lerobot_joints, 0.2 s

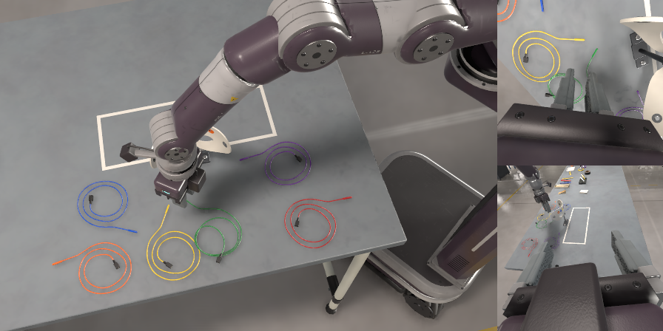R joints 0 0 45 132 -66 -71 -2, 338 5 369, 40 86 -31, 91 -40 8, 94. L joints 55 85 -16 71 1 37 142, 366 625 92, 4 3 -100, 32 -95 -2, 20. Torso joints 837. Camera -19 843 1001, 32 -34 -88, -74 -67 -1
{"right_j1.pos": 0.2, "right_j2.pos": 0.0, "right_j3.pos": 45.2, "right_j4.pos": 131.8, "right_j5.pos": -65.9, "right_j6.pos": -71.0, "right_j7.pos": -1.9, "right_grip.pos": 100, "left_j1.pos": 55.3, "left_j2.pos": 84.7, "left_j3.pos": -16.2, "left_j4.pos": 71.3, "left_j5.pos": 1.4, "left_j6.pos": 37.2, "left_j7.pos": 142.1, "left_grip.pos": 22, "t1.pos": 837.2}

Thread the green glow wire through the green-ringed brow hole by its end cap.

{"right_j1.pos": 0.2, "right_j2.pos": 0.0, "right_j3.pos": 45.3, "right_j4.pos": 131.8, "right_j5.pos": -66.0, "right_j6.pos": -71.1, "right_j7.pos": -2.0, "right_grip.pos": 100, "left_j1.pos": 53.9, "left_j2.pos": 92.7, "left_j3.pos": -16.7, "left_j4.pos": 59.2, "left_j5.pos": -0.8, "left_j6.pos": 45.8, "left_j7.pos": 142.7, "left_grip.pos": 22, "t1.pos": 837.3}
